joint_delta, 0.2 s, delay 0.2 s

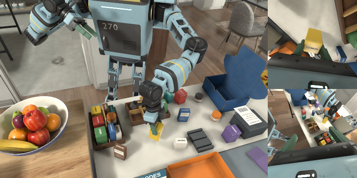R joints 72 36 -35 129 -86 78 -29, 351 -43 394, 8 81 -58, 91 18 38, 110. L joints 88 37 -87 72 -112 86 -66, 575 330 106, 7 23 -97, -98 22 -2, 49. Torso joints 500. Base. Camera 1069 342 786, -71 -18 -68, -25 97 1

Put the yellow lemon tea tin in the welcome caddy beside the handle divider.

L507484518490517559666490 B500500500
